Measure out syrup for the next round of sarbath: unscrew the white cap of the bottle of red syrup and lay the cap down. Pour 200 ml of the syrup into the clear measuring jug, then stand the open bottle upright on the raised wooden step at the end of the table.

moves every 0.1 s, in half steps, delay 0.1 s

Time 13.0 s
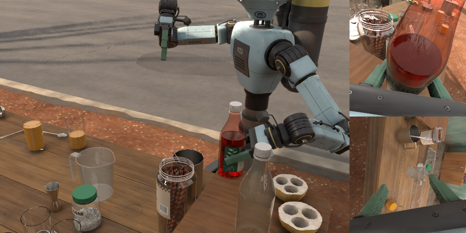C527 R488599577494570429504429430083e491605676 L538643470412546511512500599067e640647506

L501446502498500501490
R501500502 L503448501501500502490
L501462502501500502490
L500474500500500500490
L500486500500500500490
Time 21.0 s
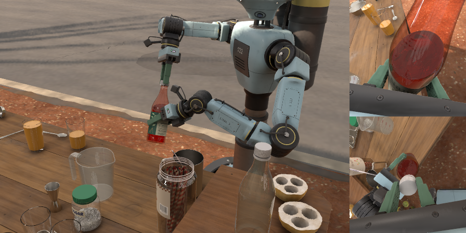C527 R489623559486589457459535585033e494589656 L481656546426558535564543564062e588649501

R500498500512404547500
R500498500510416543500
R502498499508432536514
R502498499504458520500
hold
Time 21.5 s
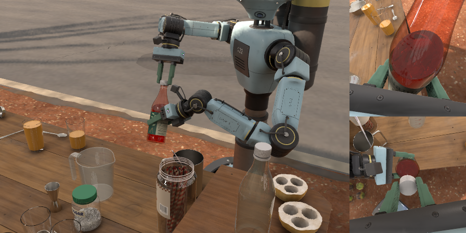C527 R489623559485588456405500532040e494588657 L481656547427558535564543564062e588649501

R501500502500498500500
R501500502499504498500
R500500500497526486500
R500500500491554471500
R502500499487574462500
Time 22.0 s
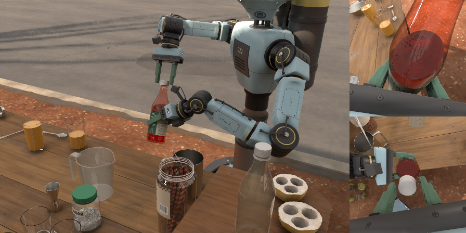C527 R489623559486588455410507542047e494588657 L481656547427558536564543564062e588649501

R501500502487586456500
R501500502486592452500
R500500500486592452500
R500500500486592452500
R502500499486592454500
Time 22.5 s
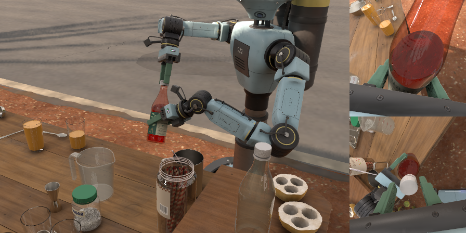C527 R489623559486588455478541588047e494590657 L481656547427558535564543564062e588649501

R501500502486592454500
R501500502486592452500
R500500500486592452500
R500498500486592452500
R502498499486592452500
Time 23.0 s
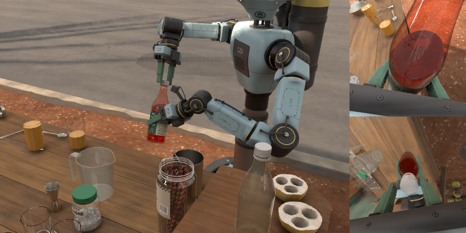C527 R489623559486588455568541561047e494592656 L481656547427558535564543564062e588649501

R501500502486590454500
R501500502488580459500
R500500500489566468500
R502500499493538481500
R502500499497514493500
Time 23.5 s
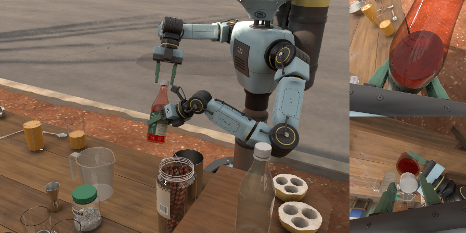C527 R489623559486588455599513494047e494594656 L481656547426558536564543564062e588649501

R500498500
R500498500500500500460
R501500502501500502460
R501500502501500502460
R500500500500498500490
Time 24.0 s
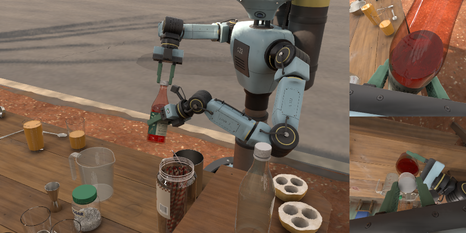C527 R489623559486588455599511491033e494594656 L481656547427558535564542564062e588649501

R500500500501494502490
R500500500503474514490
R500498500509448529500
R501498502511426539500
R500500500513414544500
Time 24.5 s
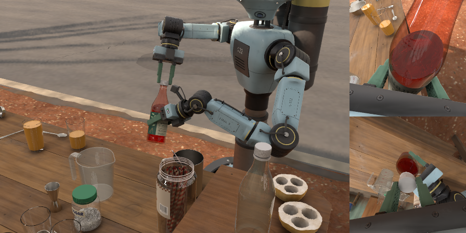C527 R489622559486588455595524519033e494593656 L481656547427558536564542564062e588649501

R498500501514410548500
R498498501514408548500
R498498501513408549500
R498498501513408549500
R498498501513410551500
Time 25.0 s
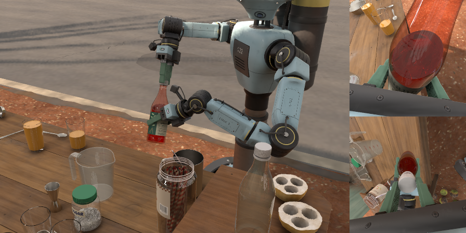C527 R489623559487589455531546583033e494591656 L480656546427558535564542564062e588649501

R497498499513410551500
R497498499513408549500
R497498499513408549500
R499498498513408549500
R499498498512410547500
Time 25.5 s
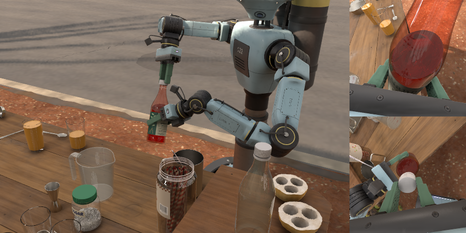C527 R489623559487589456439527574033e494589657 L480656546427558536564541565062e588649501

R499498498510420543500
R500498500508434536500
R502494499504460520500
R503490501
hold
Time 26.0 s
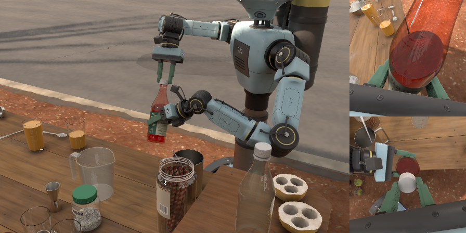C527 R489622560486589456404500529033e494588657 L481656547427557536564541565062e588649501

hold
R502498499
hold
hold
R501494502 L502500499
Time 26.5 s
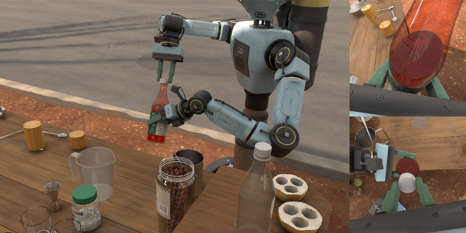C527 R489621560486588455404500529033e494587658 L481656547426557536564542564062e588649501

R502486506 L501500497
R503476512 L500502496
R500468515 L499504492
R485464521497504499500 L494502479497496499500
R466464524497510497500 L489498461497492499500
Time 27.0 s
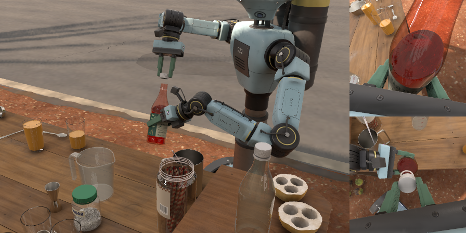C527 R489616562486588455404500530033e494585659 L480658545427558535564543564062e589649501

R444480522494514496500 L481488441495488498500
R429500515493518494500 L476482423492484497500e486474486
R422528505493520494500 L469474411492480497500e481470484
R425552499494520496500 L469470405490478495500e476472488
R434570496497520497500 L469464405490476495500e473472491
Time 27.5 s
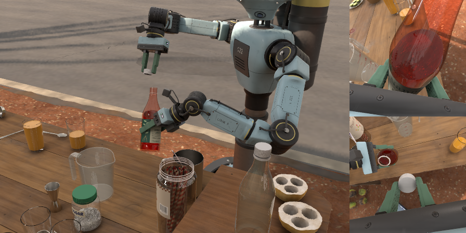C527 R472616566483586453410507544033e493586664 L474655526425563521556544570062e586644499

R440580495497518497500 L471460404490476495500e471468492
R448588494497518497500 L477462402490476495500e473468491
R455590494496518495500 L482466400491476495500e476470492
R464592490496518495500 L488476397491476495500e478472494
R474596489497518497500 L490484397489476494500e479474495
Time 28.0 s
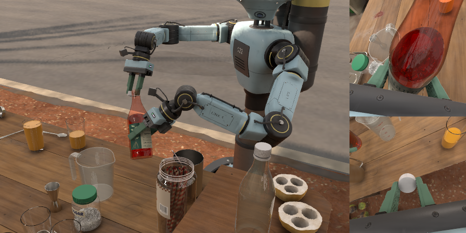C527 R457639565479586453419512558033e492598661 L466646500427568499543548577062e578636497

R488596485497518499500 L488492397489474494500e474474499
R501596480497516499500 L481496398491474495500e465474505
R511594474497516499500 L478500399491474495500e455474511
R519592467497516499500 L475506403489474494500e449474518
R521584455499516498500 L480516411489476494500e452474519
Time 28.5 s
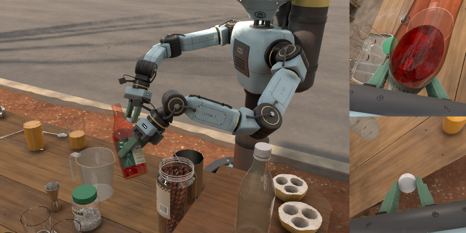C527 R456666559473585455430515570033e494611655 L460647472434572476527552581062e569629498

R520580447502516499500 L488530421491478495500e460478518
R520572447504514499500 L499544436491484495500
R517564455504512500500 L505548453491488495500
R509552469503508501500 L507538474494494496500
R505544481501504502500 L506526487497496497500
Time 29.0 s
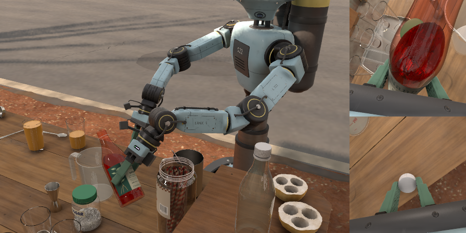C527 R461686546469587461439514578033e504621637 L458658454443573462518556581062e559625503

R503532492501502502500 L503512497
R502522499
R502520499
R502522499 L500498500
R503522501
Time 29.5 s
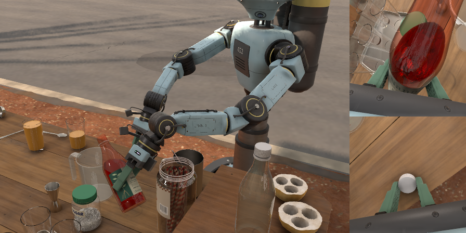C527 R461690544467586461440512579033e509624631 L458660453444573460517557580062e558625504

hold
hold
hold
hold
L497496499
